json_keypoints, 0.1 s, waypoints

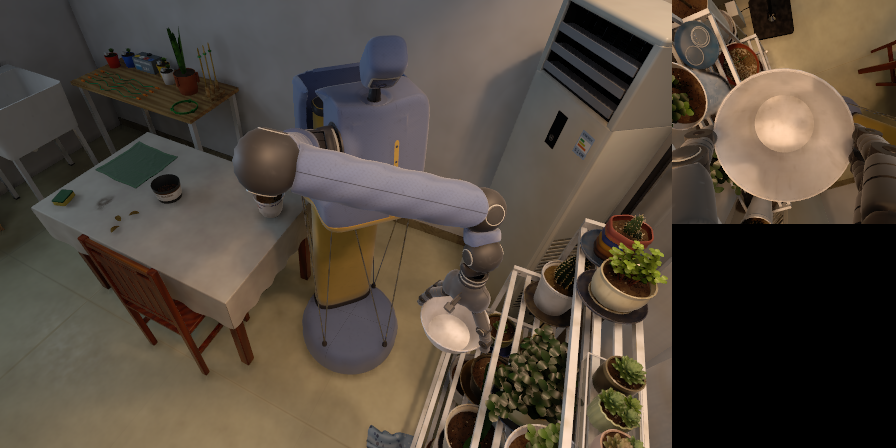R 687 -27 1266, 1 1 -100, -93 -37 -1, 152, tips 0 -94 175, 15 92 177, -15 94 176. Base. Camera 1063 -489 2140, -65 24 -72, 33 94 2
{"arm": {"points": [685.9, -27.6, 1385.7, 766.8, 4.6, 1266.3, 606.4, -58.3, 1265.0], "thumb": [0.0, -94.1, 174.8], "index": [15.2, 91.5, 176.6], "middle": [-15.2, 93.5, 176.1]}, "base": [0.0, 0.0, 0.000]}

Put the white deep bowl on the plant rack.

{"arm": {"points": [685.9, -28.3, 1385.6, 765.8, 3.6, 1266.4, 607.8, -58.4, 1264.8], "thumb": [0.0, -79.9, 180.0], "index": [15.2, 82.6, 179.8], "middle": [-15.2, 81.1, 180.5]}, "base": [19.3, -1.1, 0.106]}
